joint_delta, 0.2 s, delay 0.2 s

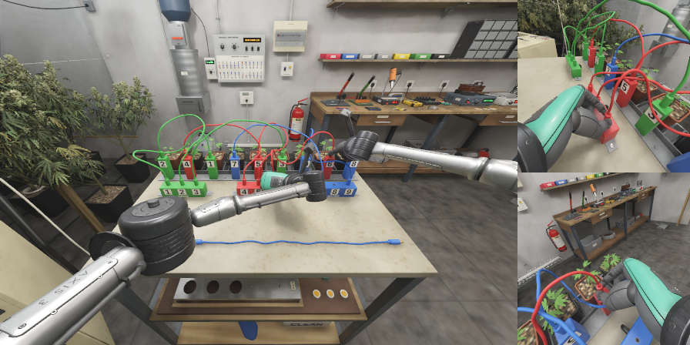R joints 102 48 -105 82 -141 50 -44, 731 -287 128, 64 36 -68, 49 -87 0, 0, tips 17 38 123, 16 60 126, 6 45 63, -10 43 55, -22 42 50. L joints 79 -7 -86 61 14 -101 158, 633 -52 66, 71 -8 -70, -18 -98 -6, 0, tips 16 -37 124, 16 -58 126, 6 -45 63, -10 -43 56, -22 -42 51. Torso joints 243. Base. Head 0 28. Camera 144 0 452, 82 0 -58, 0 -100 0

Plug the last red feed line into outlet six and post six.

R488492497489497492505501t504533482i507461478m500500501r500499501l500500500 L492488496473498517501500t503465481i508537478m500500500r500500500l501501500 T499 B500500500
